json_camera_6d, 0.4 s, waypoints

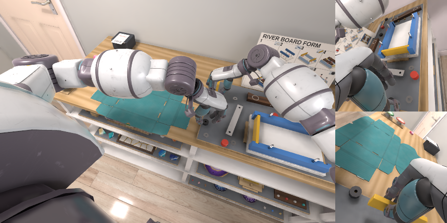R 235 -92 795, 0 58 81, -90 -35 25, 5, tips 21 43 154, 33 67 156, 7 71 154. L 153 31 630, 0 58 81, -98 17 -13, 33, tips 21 -32 153, 30 -85 155, 6 -85 154. Base. Camera 674, 0 -59 -81
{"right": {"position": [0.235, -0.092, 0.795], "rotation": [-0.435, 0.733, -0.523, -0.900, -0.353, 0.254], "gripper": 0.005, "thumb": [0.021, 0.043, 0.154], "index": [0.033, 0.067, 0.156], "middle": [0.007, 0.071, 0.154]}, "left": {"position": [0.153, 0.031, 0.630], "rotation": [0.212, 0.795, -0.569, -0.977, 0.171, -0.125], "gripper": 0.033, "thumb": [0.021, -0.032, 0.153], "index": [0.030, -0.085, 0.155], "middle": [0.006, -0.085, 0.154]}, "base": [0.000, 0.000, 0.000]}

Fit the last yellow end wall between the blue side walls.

{"right": {"position": [0.339, -0.056, 0.697], "rotation": [-0.428, 0.734, -0.528, -0.904, -0.345, 0.253], "gripper": 0.000, "thumb": [0.025, 0.075, 0.141], "index": [0.029, 0.046, 0.146], "middle": [0.007, 0.061, 0.150]}, "left": {"position": [0.153, 0.031, 0.629], "rotation": [0.213, 0.795, -0.568, -0.977, 0.171, -0.126], "gripper": 0.033, "thumb": [0.021, -0.032, 0.153], "index": [0.030, -0.085, 0.155], "middle": [0.006, -0.085, 0.154]}, "base": [0.000, 0.000, 0.000]}
